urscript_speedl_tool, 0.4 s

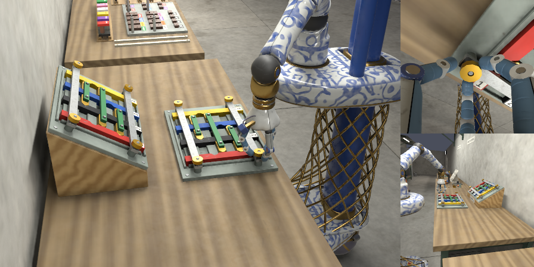R 170 730 1141, 1 100 0, -32 1 95, 34, tips 0 -24 146, 23 14 146, -21 13 147. Base. Camera 784, 0 51 86, 100 0 0

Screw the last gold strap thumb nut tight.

speedl(in_tool([0.000, 0.001, -0.001, -0.01, 0.00, -0.56]), a=5)
rq_move(183)
set_thumb([0.000, -0.002, 0.001])
set_index([0.000, -0.002, 0.000])
set_middle([0.000, 0.000, 0.000])
set_base([0.000, 0.000, 0.000])
